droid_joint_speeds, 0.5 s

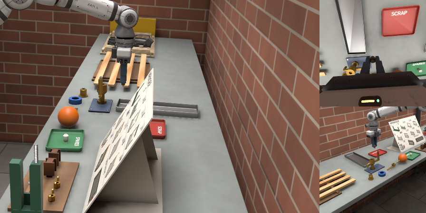R joints -36 43 65 0 72 24, 596 391 144, 0 0 -100, 20 -98 0, 15. Torso joints 452. Camera 1023 -1226 636, -16 93 -33, 98 20 7

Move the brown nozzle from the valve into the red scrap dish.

[0.32, 0.27, -0.45, 0.00, 0.18, -0.32, 1.00, 0.000]
